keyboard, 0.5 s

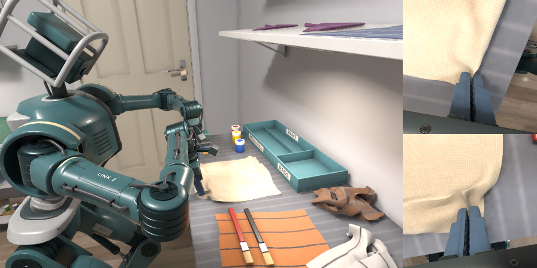R -36 478 678, 23 97 5, 13 1 -99, 3. L -54 478 862, 1 100 -1, -99 1 -14, 3. Base. Camera 498, -3 39 92, 100 7 0

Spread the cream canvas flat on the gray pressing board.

R> a6 f2 s7 j1 z2 L> a1 f2 w1 z2
